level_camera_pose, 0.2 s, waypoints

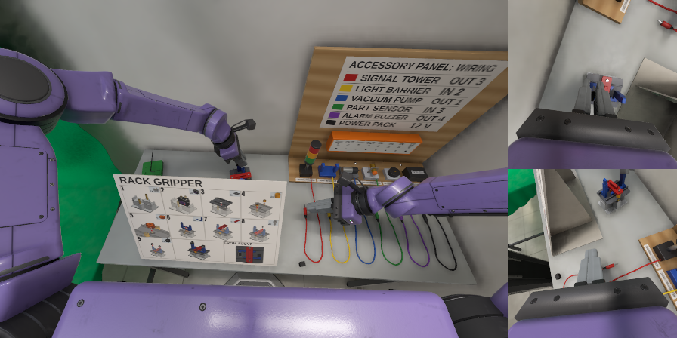R 169 550 218, -69 71 17, 24 0 97, 0. L -41 578 401, 34 94 6, 17 0 -99, 12. Base. Head 1 58. Camera 1537, 0 84 54, 100 0 0
R542638305431571517524500597000 L490645350534594506517500401012 B500500500 E500500

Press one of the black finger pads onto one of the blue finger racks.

L490644350534594505517500401000
